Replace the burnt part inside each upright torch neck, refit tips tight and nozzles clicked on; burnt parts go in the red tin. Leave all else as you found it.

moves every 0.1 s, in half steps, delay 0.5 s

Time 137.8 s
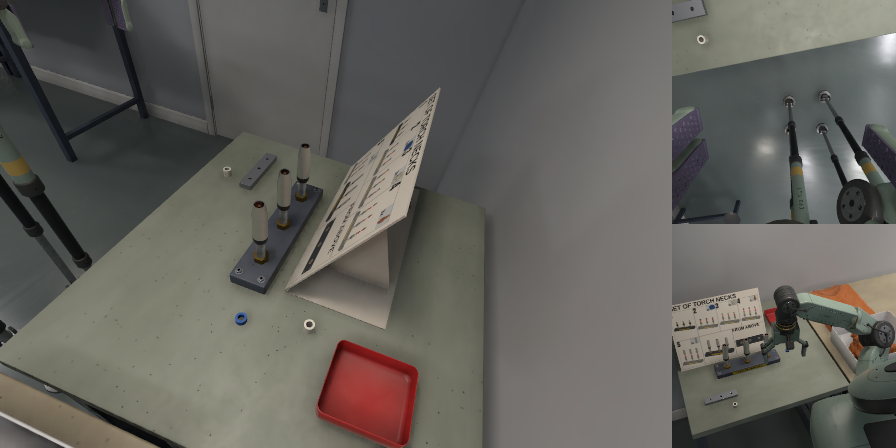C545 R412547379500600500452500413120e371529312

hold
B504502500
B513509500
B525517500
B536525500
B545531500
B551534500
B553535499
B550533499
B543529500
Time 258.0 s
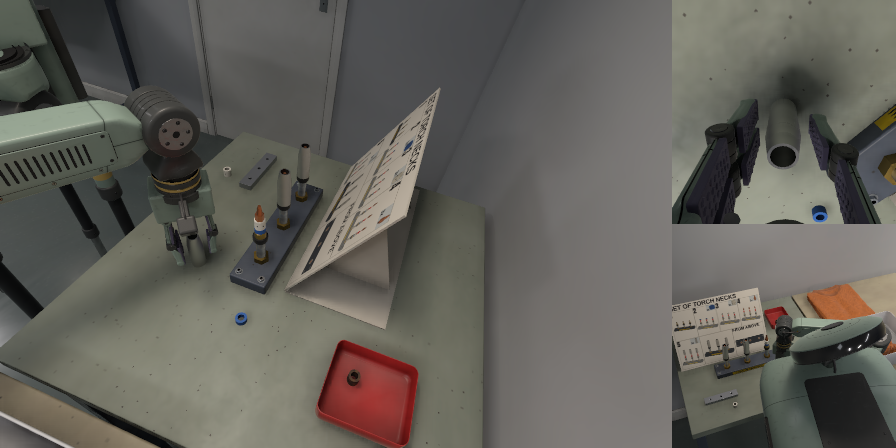C545 R451619347500600500591500541042e382558289

R500500500500500500460
hold
hold
hold
hold
hold
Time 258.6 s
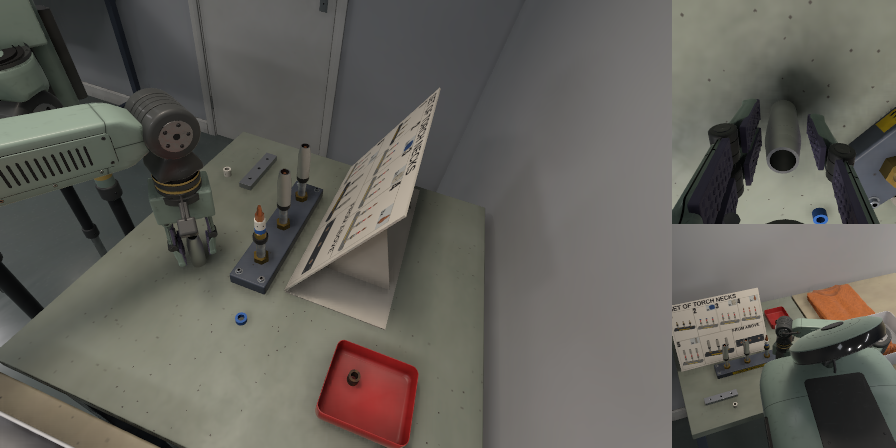C545 R451619347500600500591500541032e382558289

hold
hold
hold
hold
R502482501
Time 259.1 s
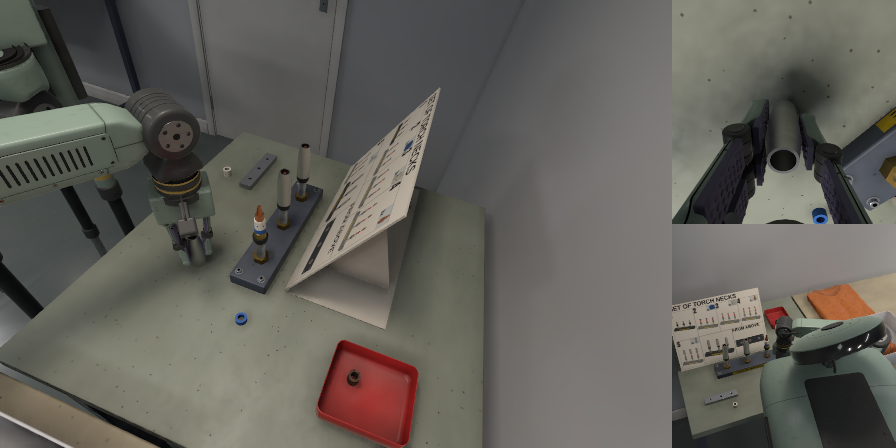C545 R451619347500600500591500541024e382558289

R504462499
R515436500
R525420499
R537410501500502500500e532462518
R544408500e538462520
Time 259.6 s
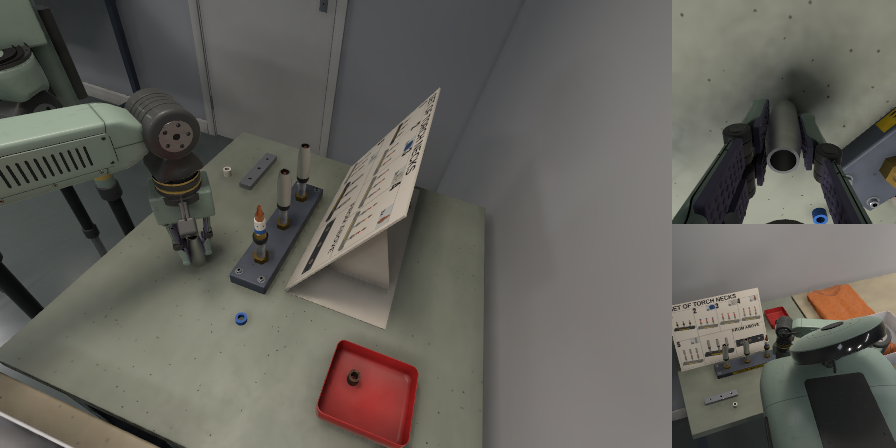C545 R451618347500600500591500541024e382557289

R548408501e541460523
R548408501e542458527
R548414501e542460529
R549420502e543464529
R554436501
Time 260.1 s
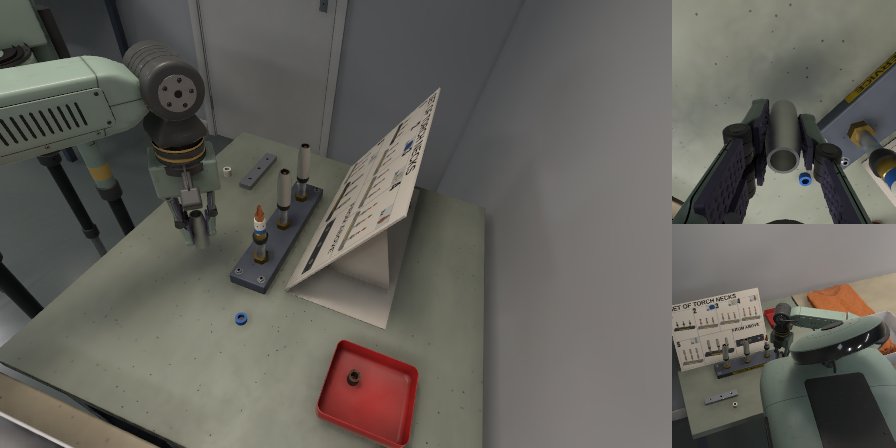C545 R457600347500600500592500540024e387549293

R558454500
R552482501498502499500
R541502502
R523514500501502498500
R511516499501502498500
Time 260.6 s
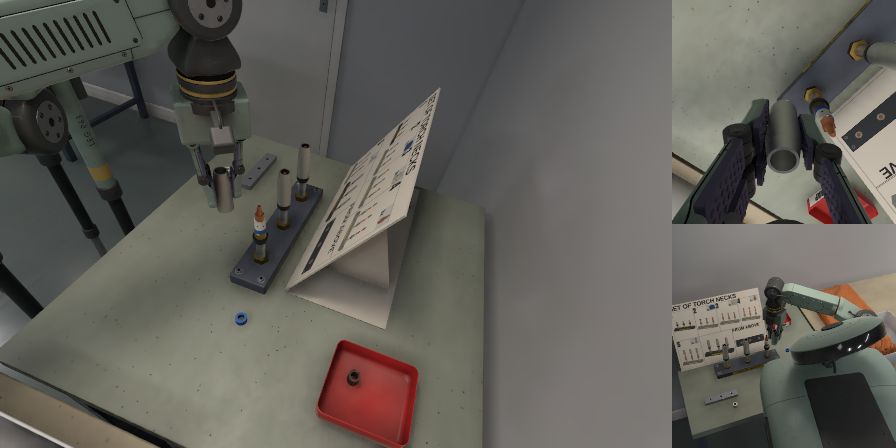C545 R471576347500600500592500540024e398539300

R502510499
hold
hold
hold
R499512502
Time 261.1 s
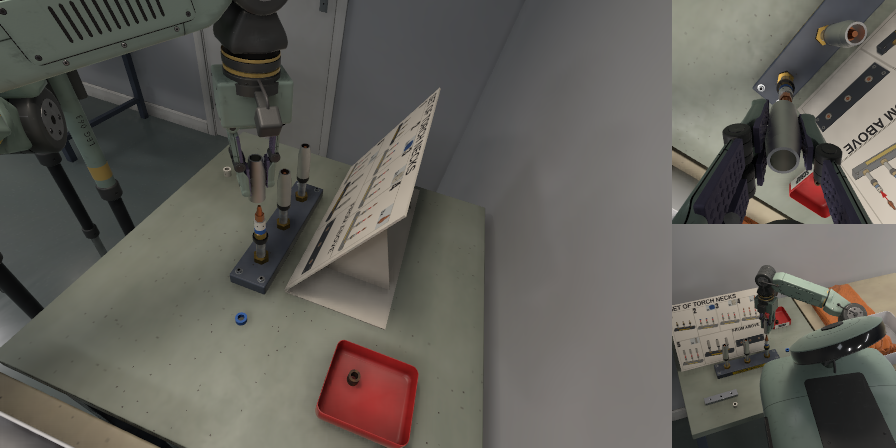C545 R480575347500600500592500538024e405538303

R499524502
R500530500
R500528500
R500524500
R500518500
R500514500
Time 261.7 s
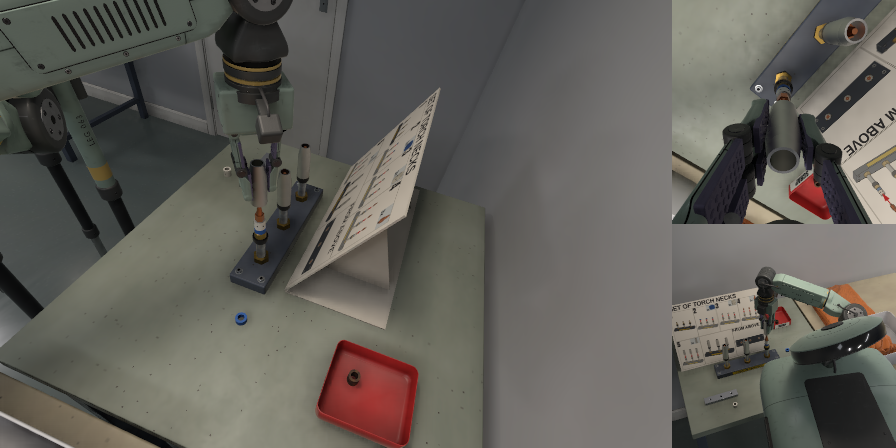C545 R480578347500600500592500538024e405539302

R500512500
R500510500
R500508500
R500506500
R500506500
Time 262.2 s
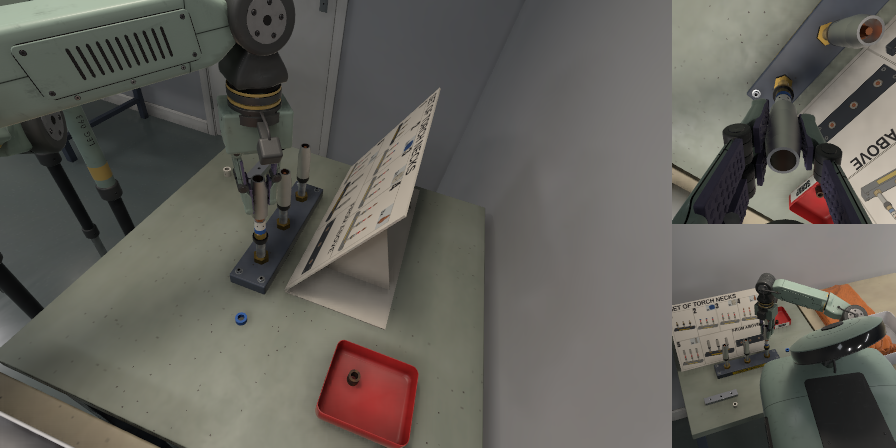C545 R480584347500600500592500538024e405541301

R500506500
R500506500
hold
hold
hold
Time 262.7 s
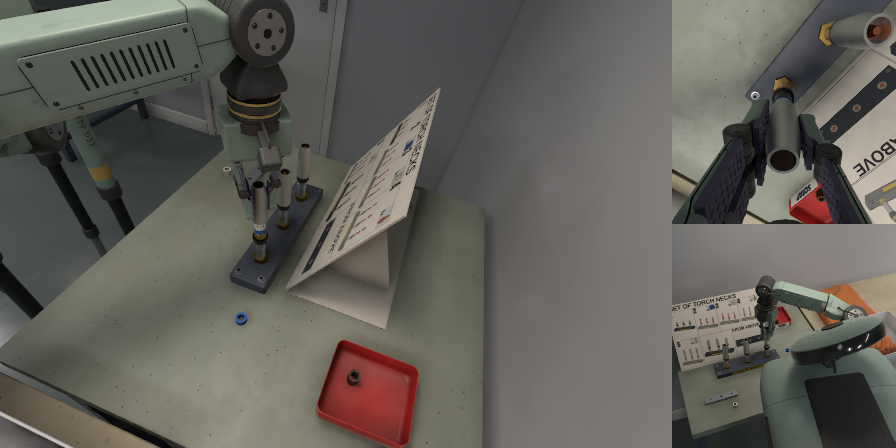C545 R480586347500600500592500538024e405542300

R500506500
R500514500
R500516500
R498512499
R498508499
R500508500
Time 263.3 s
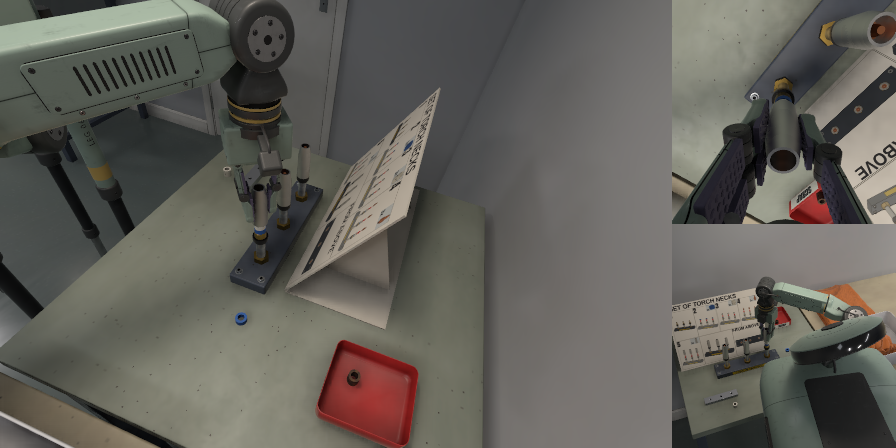C545 R480587347500600500592500538024e405543300

R500506500
R500506500
hold
hold
hold
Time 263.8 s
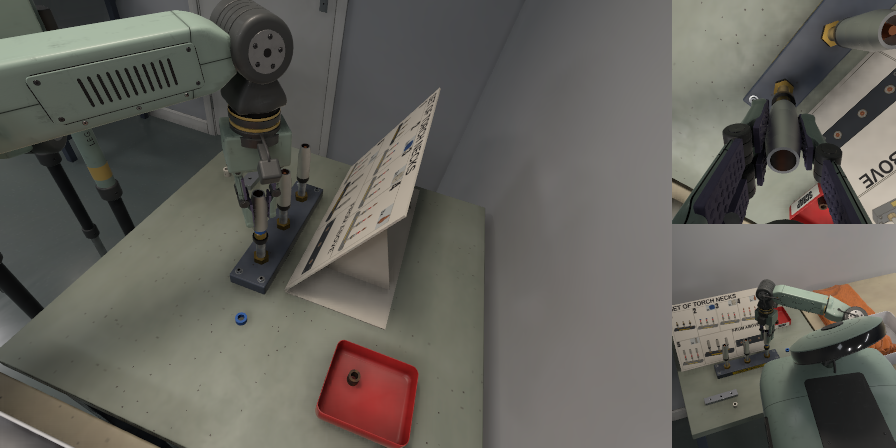C545 R480591347500600500592500538024e405544299

R500506500
R500512500
R500514500
R500514500
R500516500
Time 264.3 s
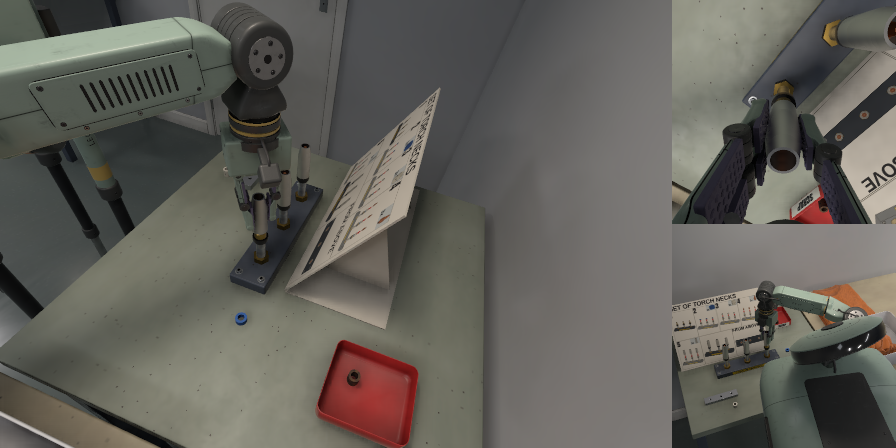C545 R480592347500600500592500538024e405544299

R500518500
R500518500
R500520500
R500522500501500502500
R500518500
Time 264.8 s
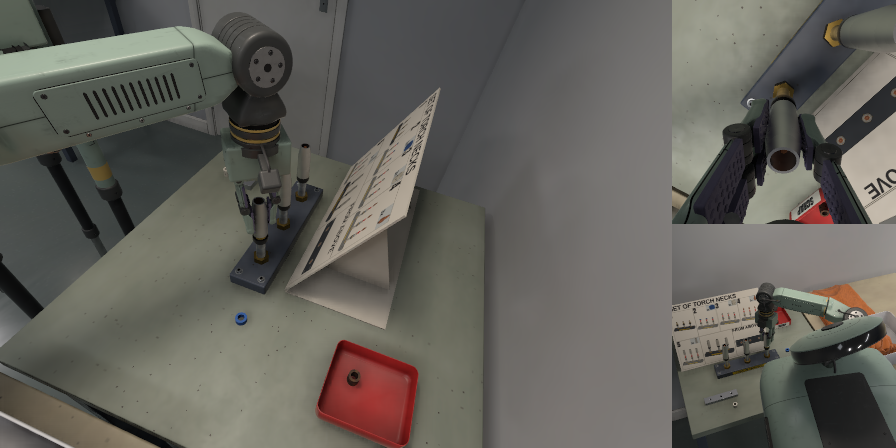C545 R480595347501600500592500538024e405545299

hold
hold
R500510500
R500502500
R500498500
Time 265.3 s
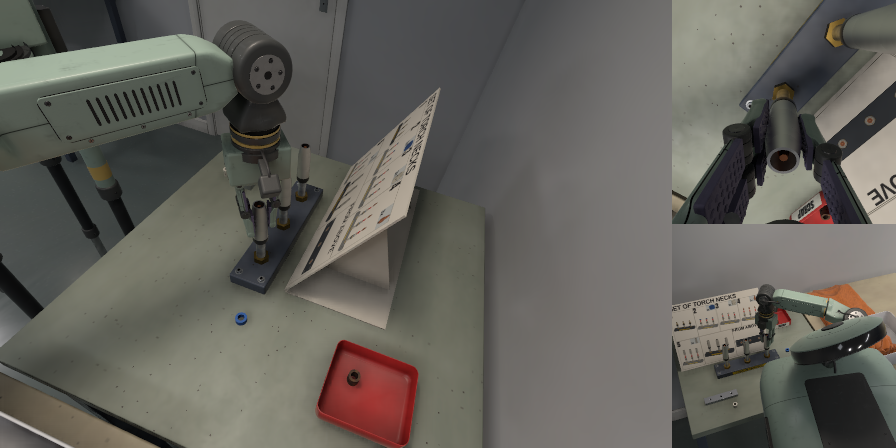C545 R480596347500600500592500538024e405546298

R500492500
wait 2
R499496502
R499498502500500500518e502504499
R500500500e502506499
R500500500e501504498
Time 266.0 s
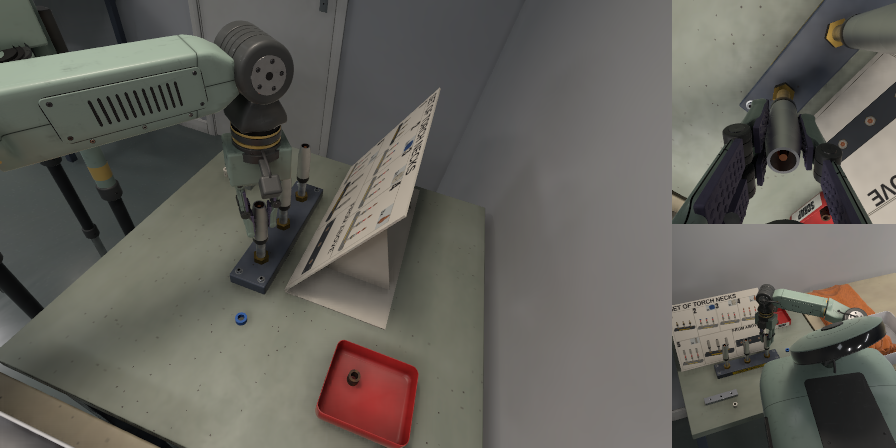C545 R480596347500600500592500538024e405546298

Re500500500
hold
hold
hold
hold
R500484500
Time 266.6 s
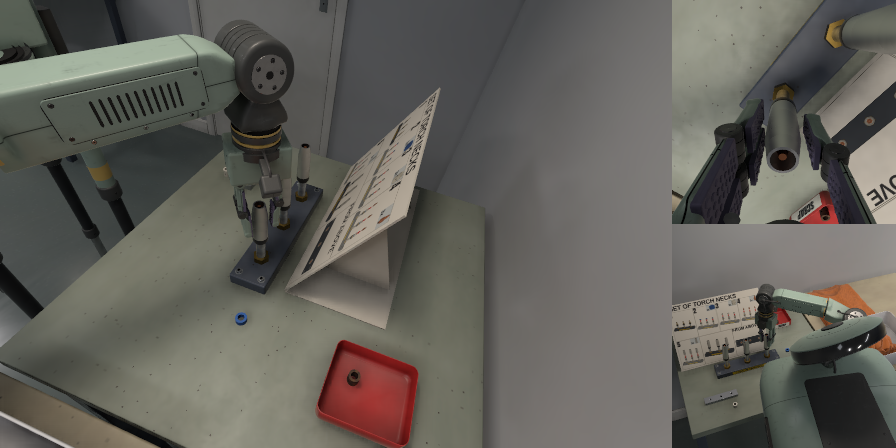C545 R480596347500600500592500538041e405547298

R500464500
R500440500
R501428504
R504432514
R510442530e525478522
R518458553500496500500e551500523
R523472569500492500500e565508527
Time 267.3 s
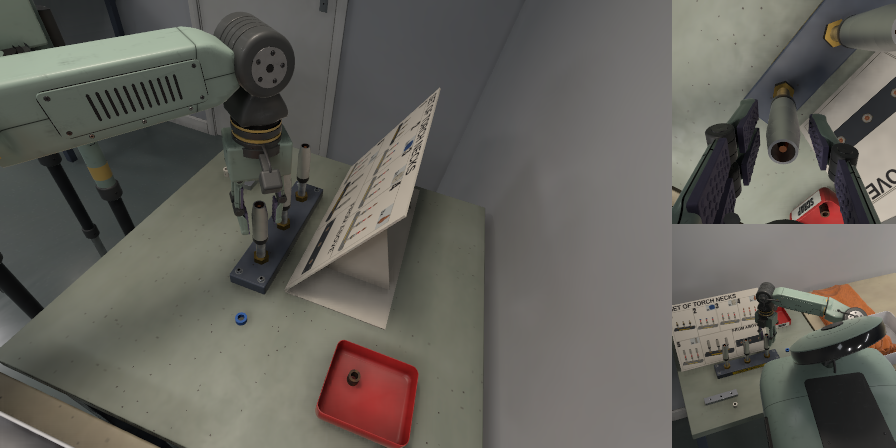C545 R480591347500600500592500538042e405544300

R526484576500488500500e563502535
R521490569500486500500e550494536
R516506553500482500500
R512518539500482500500
R506524521500486500500
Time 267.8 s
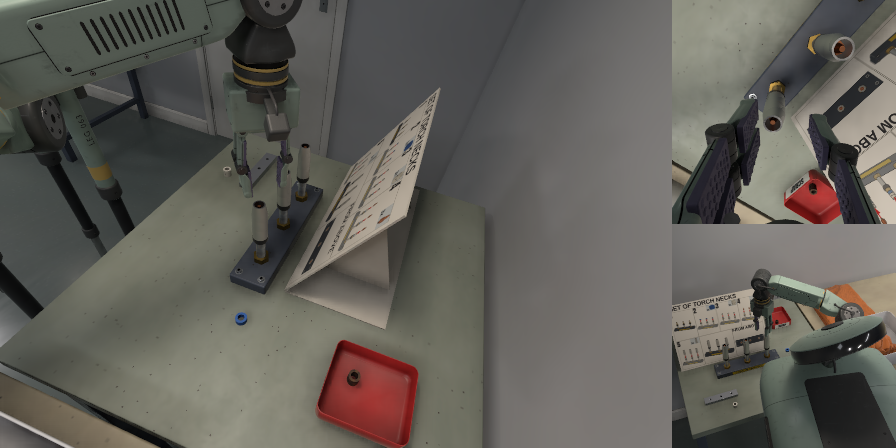C545 R483576355500600500592500540042e414540306

R504518507501490498500
R502510501
R500504500
hold
hold
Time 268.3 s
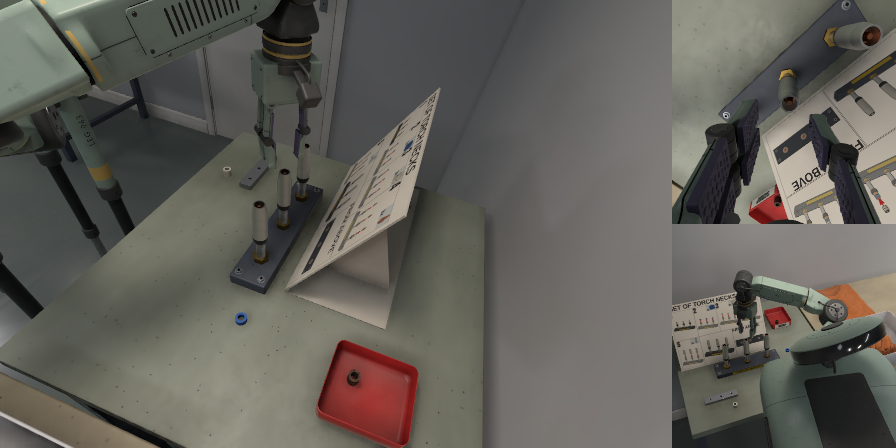C545 R487577369499600500585501552042e423541311

R500522500
R500542500
R500552500
R500546500
R500540500
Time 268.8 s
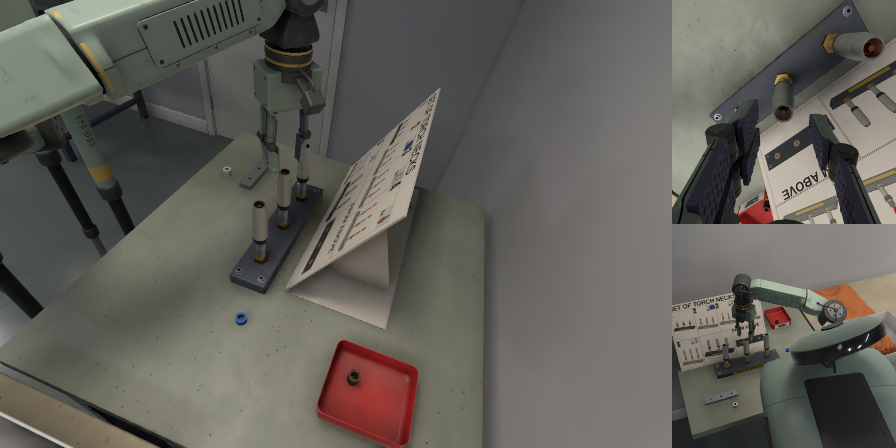C545 R488579370500600500584500555042e423541311

R500536500
R500530500
R500524500
R500518500
R500514500
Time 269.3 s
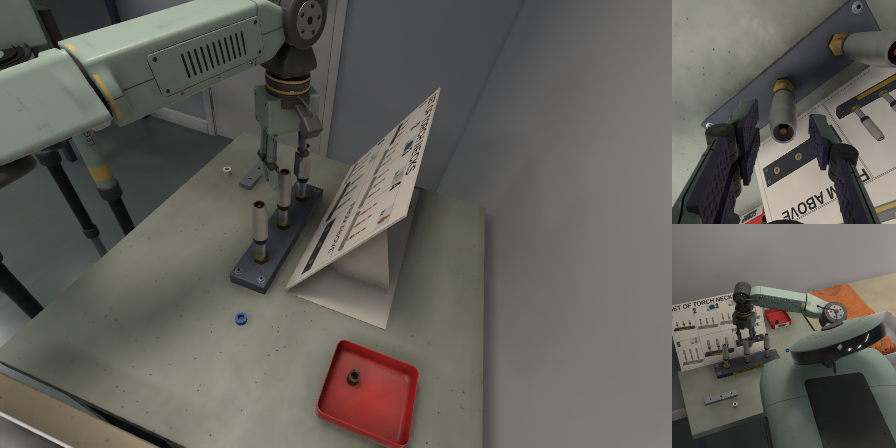C545 R488591370500600500584500555042e423546308

hold
R500502500
hold
R500500500500500500460
R500500500500500500460
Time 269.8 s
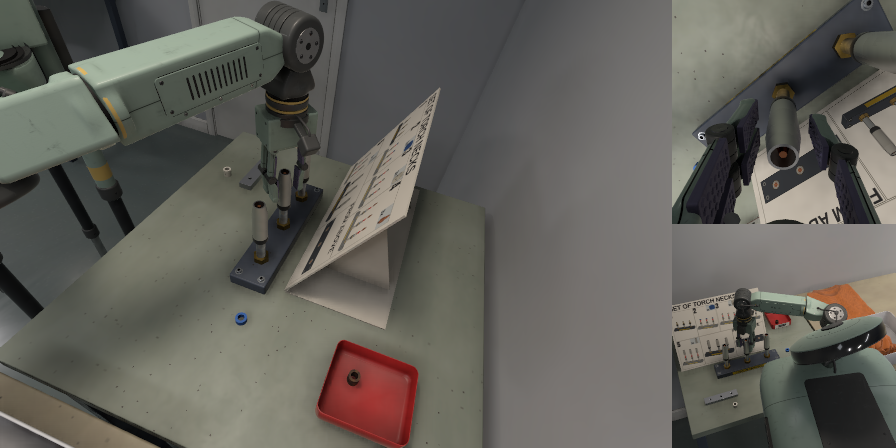C545 R488596370500600500584500555042e424548307

R500500500500500500460
R500500500500500500462
hold
hold
hold
hold
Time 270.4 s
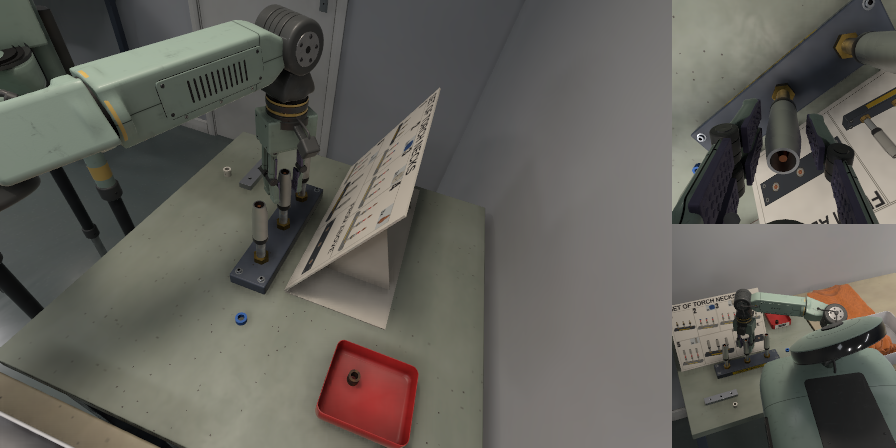C545 R488596370500600500584500555030e424548307

hold
hold
hold
hold
R500482500
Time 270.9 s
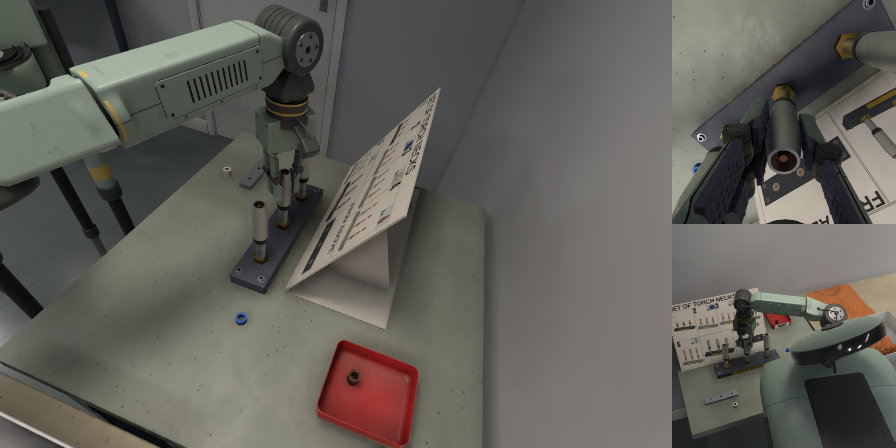C545 R488596370500600500584500555024e424548307

R500462500
R500438500e501480511
R500428500
R500434500
R500438500
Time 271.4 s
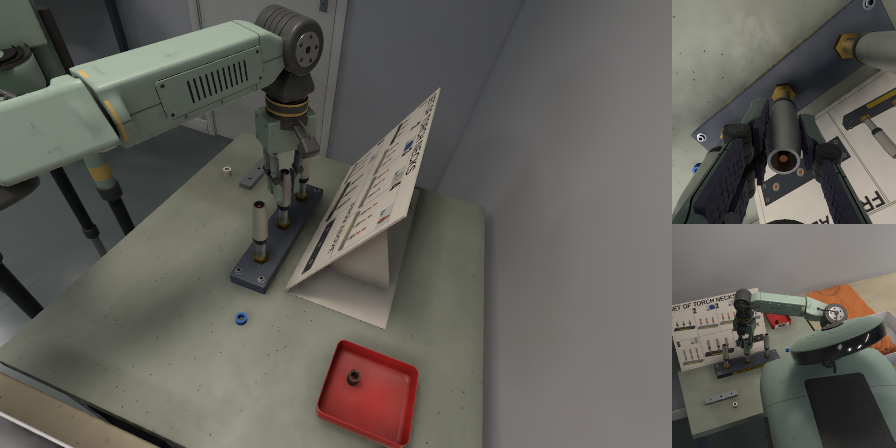C545 R488596370500600500584500555024e424548307

R493442504
R483450509
R466480517499504502500
R453512524499508502500
R446548528500514500500
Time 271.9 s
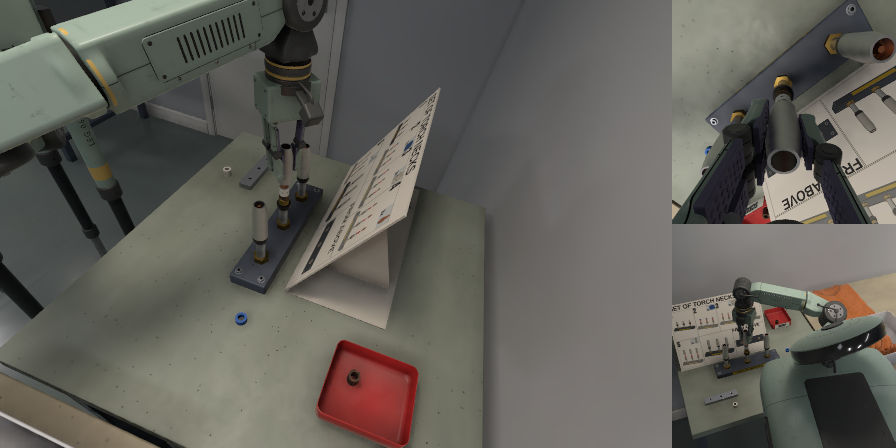C545 R488578370500600500584500555024e423542310

R446572528500516500500e491534472
R447588526502518501500e505556470
R448594527502518501500e505552474
R451592525501520502500e497532480
R453590526499518502500e498520487
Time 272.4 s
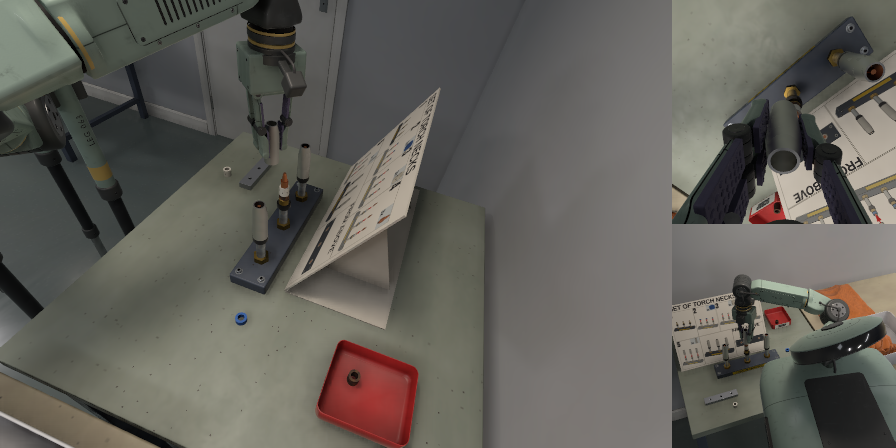C545 R479578374500600499587500550024e419538310

R461582520500518500500e498518491
R468574516502518501500
R481562509502516501500
R488552507500512500500
R495538503500506500500
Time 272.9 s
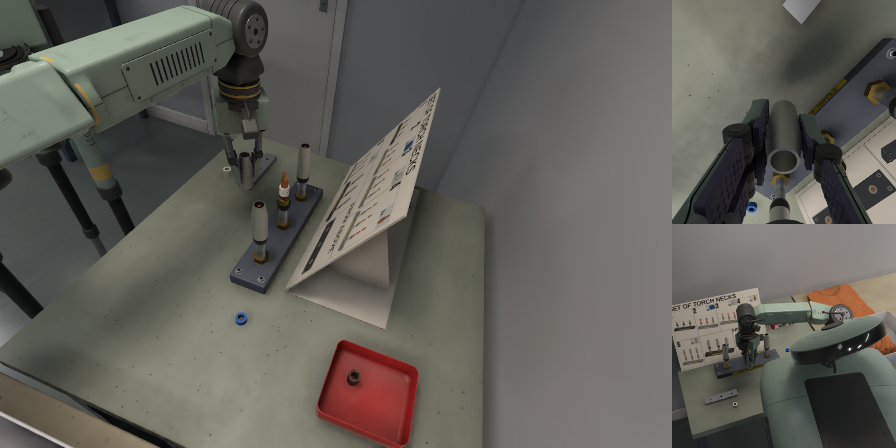C545 R466602381500600499594500535024e419548304

R498526501
hold
R500504500
hold
hold
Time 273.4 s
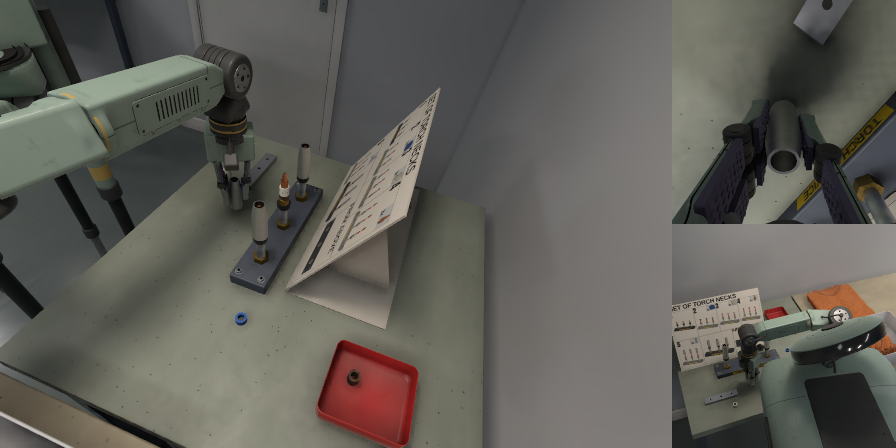C545 R461617384500600500597500524024e420552303

R500500500
R500500500500500500514
hold
hold
hold
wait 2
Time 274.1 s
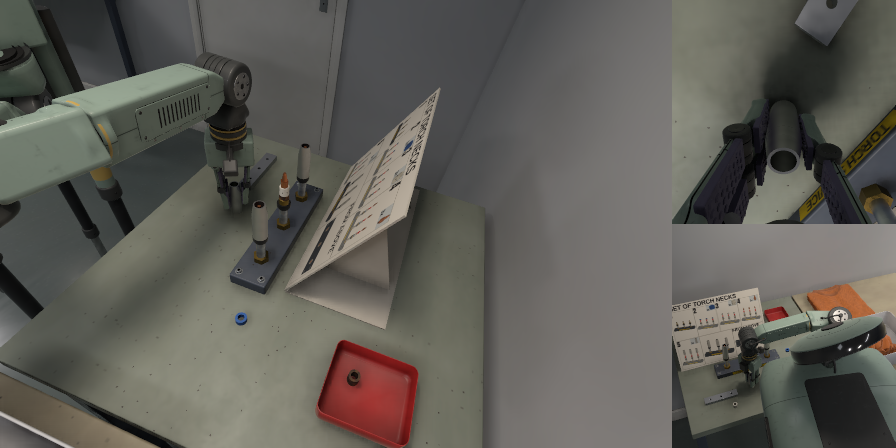C545 R461619384500600500597500524025e420552303

R501482498
R501460498
R502434501
R504416499500500500490e491472508
R517406491e493472510
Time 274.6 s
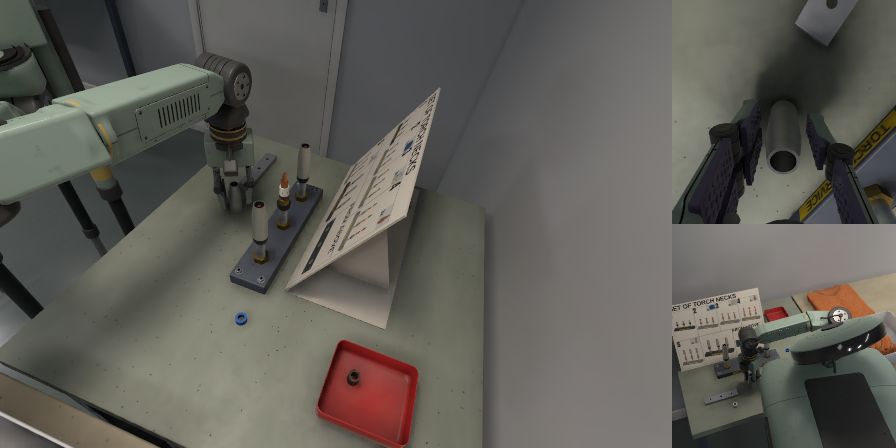C545 R460619384500600500597500524038e420552303

R532406482e495474511
R549410475e502476515
R561418470e509478517
R566430467e513482519
R569436464e517484522
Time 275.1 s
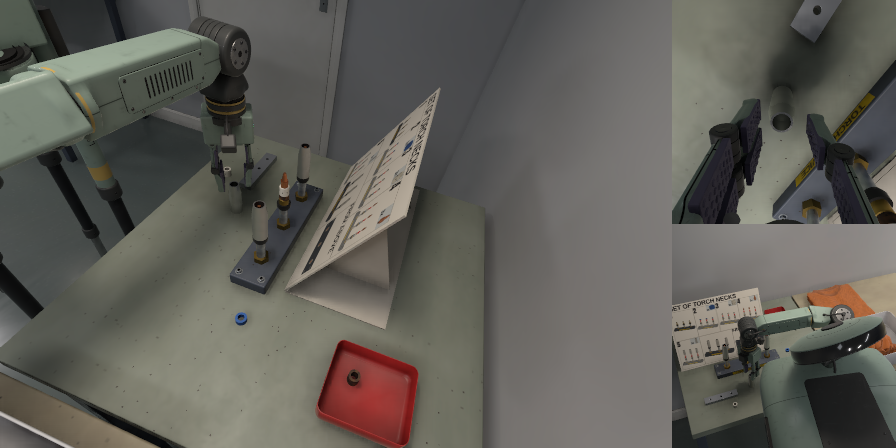C545 R463599382500600500597500523038e418546304

R564452467498502499500e519488520
R561468468
R547494476498504499500
R532516482
R517524492
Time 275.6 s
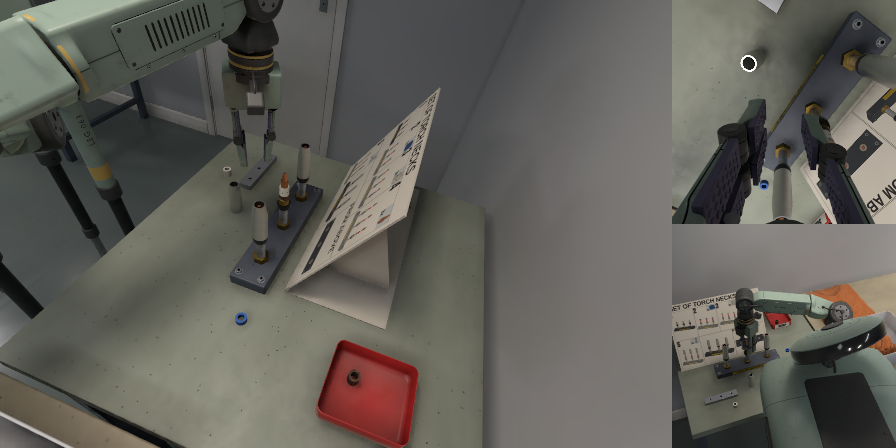C545 R478580374499600500597500523028e420541308

R507522498501502498500
R502514501
hold
R500500500
hold
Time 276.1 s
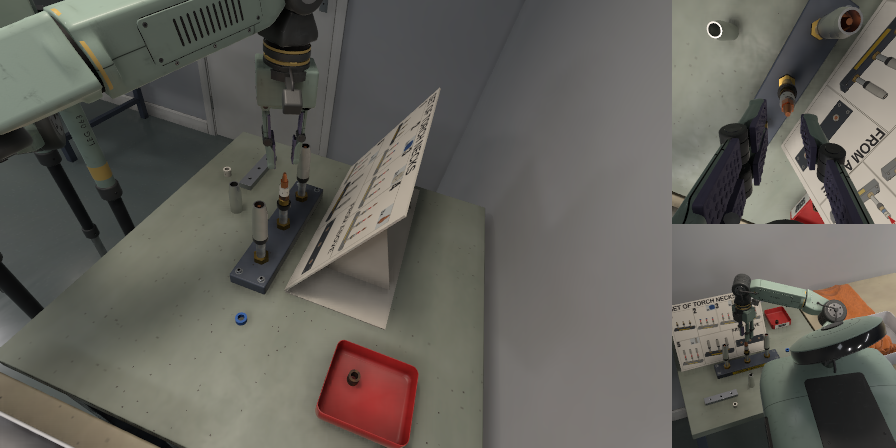C545 R487580370499600500598501521028e423542311

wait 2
R500520500
R500538500
R500546500
R500536500500502500500
R500526500
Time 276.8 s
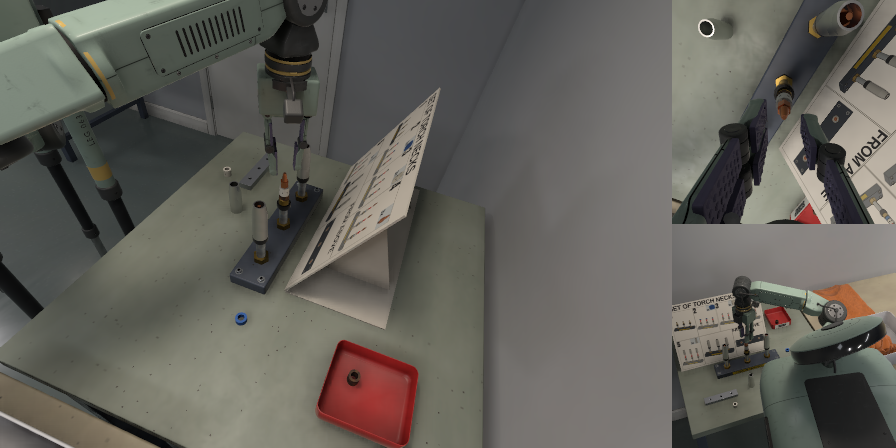C545 R488581370500600500598500521028e423542310

R501518498
hold
hold
hold
R500500500500500500472
